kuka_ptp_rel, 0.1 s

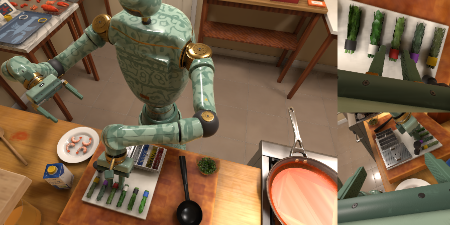R joints 68 29 -29 97 -109 100 -63, 512 -71 1160, 2 89 -46, 100 -3 -1, 110. L joints 94 33 -85 89 -148 100 38, 622 183 994, 41 9 -91, 22 -97 1, 29. Torso joints 308. Base. Camera 754 462 1740, -54 -28 -79, -47 88 1

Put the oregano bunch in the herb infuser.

L: PTP_REL {A1 -0.15, A2 0.22, A3 0.06, A4 0.14, A5 0.16, A6 -0.29, A7 -0.39}
L: GRIP(13.1)
